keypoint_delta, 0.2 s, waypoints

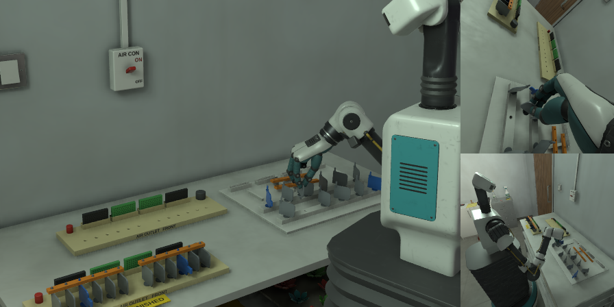R 213 717 1694, -9 99 12, -98 -6 -20, 0, tips 15 41 124, 23 55 126, 6 55 125, -10 40 62, -21 39 56. Base. Camera 822, 1 35 94, 100 -2 0

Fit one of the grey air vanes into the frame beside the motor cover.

R416482527495500501497501493t502516494i498492497m499492496r500501495l500501497 B500499500
